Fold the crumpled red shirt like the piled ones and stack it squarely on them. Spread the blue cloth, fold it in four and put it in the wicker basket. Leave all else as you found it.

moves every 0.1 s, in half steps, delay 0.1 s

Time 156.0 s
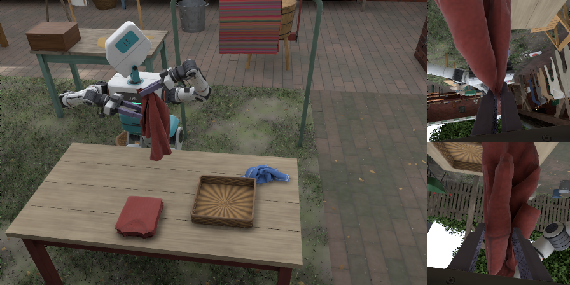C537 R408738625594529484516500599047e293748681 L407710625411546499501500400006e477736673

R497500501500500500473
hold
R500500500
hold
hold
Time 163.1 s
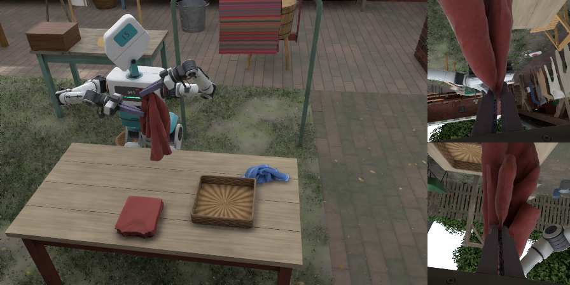C537 R407738625595529484517500599003e289743681 L407710625411546499501500400006e485733675

Re490482498 Le520486508
Re490482498 Le520484508
Re492482499 Le520482510
Re491482501 Le518482509
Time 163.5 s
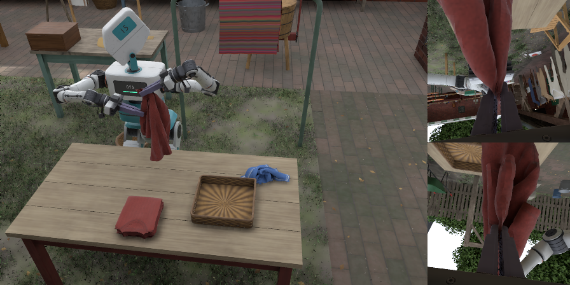C537 R407738625595529484517500599003e287739681 L407710625411545499501500400006e489730677

Re491482501 Le516482509
Re494482500 Le515480510
Re494484500 Le513480510
Re496486500 Le512482507
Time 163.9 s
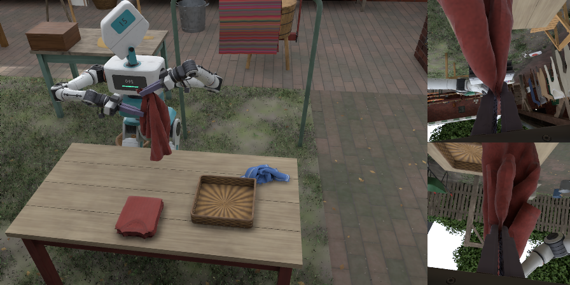C537 R407738625594529484516500599003e286735681 L407710625411545499501500400006e493726679

Re496484500 Le513480510
Re496482500 Le513476512
Re496484500 Le512478509
R500500500e496484500 Le510480508
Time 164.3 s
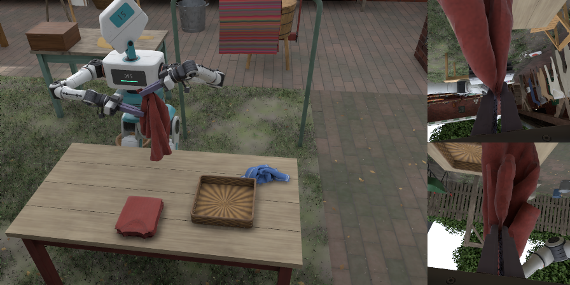C537 R407738625594529484516500599003e285732681 L407710625411545499501500400006e496721681

Re497486501 Le508480507
Re497490501 L500498500e506484507
Re497492501 Le503488503
R500498500e497494501 Le502492501
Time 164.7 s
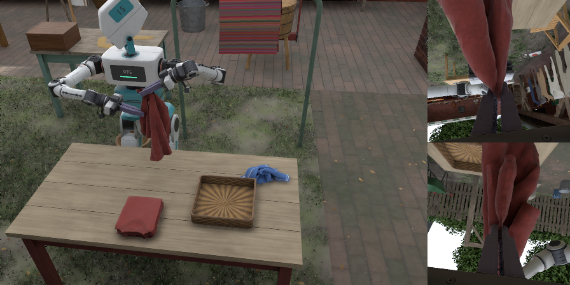C537 R407738625594529484517500599003e285729681 L407710625411546499501500400006e497718683

hold
hold
hold
hold
hold
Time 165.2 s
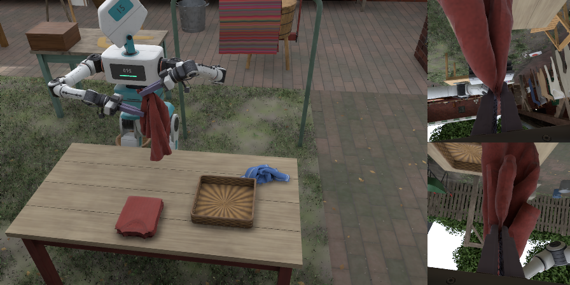C537 R407738625594529484517500599003e285729681 L407710625411546499501500400006e497717683

hold
hold
R490490503500502506500 L507500499
R480480503502502512500 L513502499
R474474505504502517500 L518504499
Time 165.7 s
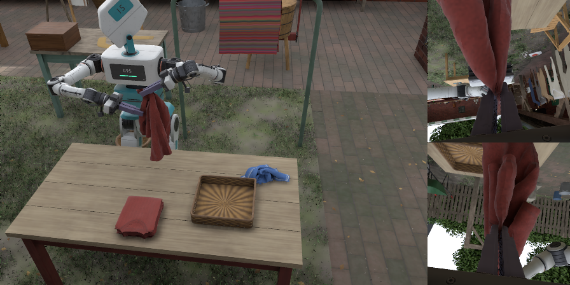C537 R405736625593533484517500598003e283725681 L409710625411546499501500400006e498718683

R472470506503502520500 L519506497
R472466506504504523500 L518508499502502501500
R472464506506504524500e504424512 L517508500
R475460507505504526500 L513510499
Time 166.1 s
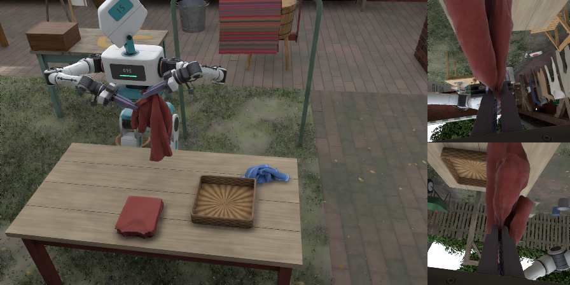C537 R398727627585550483520500598003e283710684 L413712624411545500500500400006e499718684

R480460507505504526500 L509512499
R483460506506504528500 L504516501500500500500
R484460507507504531500 L500516500499500502500
R486460507507504531500 L499518502500500504500
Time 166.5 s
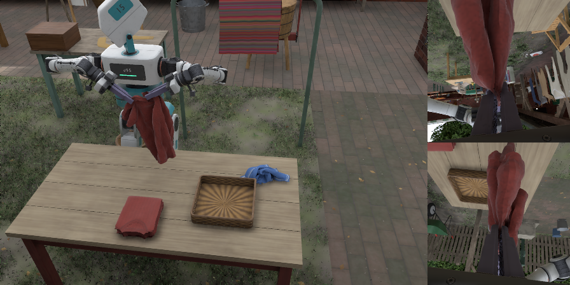C537 R395720628573566483523500597003e290695686 L413715624410544500500500400006e500720686

R489460506506504528500 L499518504
R491462505507504526500 L496518505499500502500
R493466506505504526500 L493518506499500502500
R496470505504502521500 L494518504501500503500
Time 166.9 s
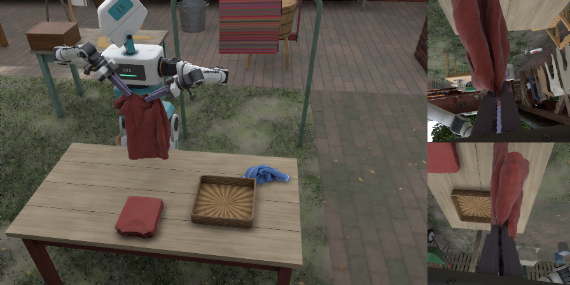C537 R393712629557581485526500597003e303684688 L412719625409542500500500400006e501722688

R499474504504502517500e556472512 L494516504499500502540
R499484502503502510500 L497510503500500500540
L499504502500500500540
L500502500500500500540
